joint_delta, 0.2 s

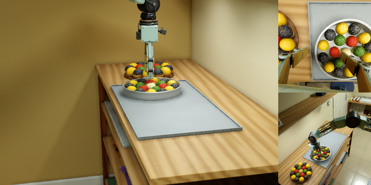R joints -21 67 59 0 55 29, 982 365 83, -1 -1 -100, -14 -99 1, 135. Torso joints 274. Base. Camera 520 -1830 630, 18 94 -28, 98 -19 -2

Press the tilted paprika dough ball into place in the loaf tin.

R500498508502488498500 B500500500
